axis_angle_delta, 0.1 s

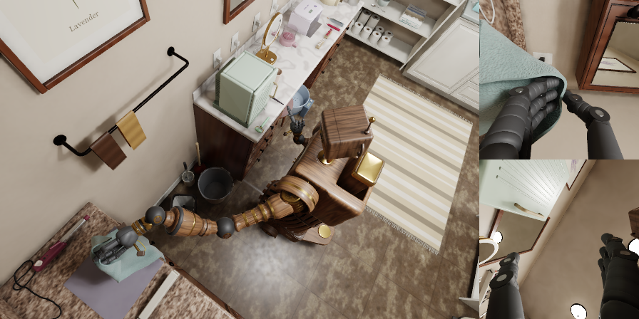R 314 -254 933, 43 9 90, -75 58 31, 126, tips 0 -75 145, 23 74 147, 0 74 147, -23 74 147. L 560 906 1120, 24 97 0, 0 0 100, 4, tips 0 12 145, 23 -10 146, 0 -10 147, -23 -9 147. Camera 197 712 2105, 16 -40 -90, -82 -56 10

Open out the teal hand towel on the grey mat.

right position: 0.0 0.0 0.0; rotation: -0.71 0.58 0.40 0.1; thumb: 0.0 0.0 0.0; index: 0.0 0.0 0.0; middle: 0.0 0.0 0.0; ring: 0.0 0.0 0.0
left position: 0.0 0.0 0.0; rotation: 0.26 -0.95 -0.18 0.1; gripper: 0.2; thumb: 0.0 -0.1 0.0; index: 0.0 0.1 0.0; middle: 0.0 0.2 -0.1; ring: 0.0 0.1 0.0
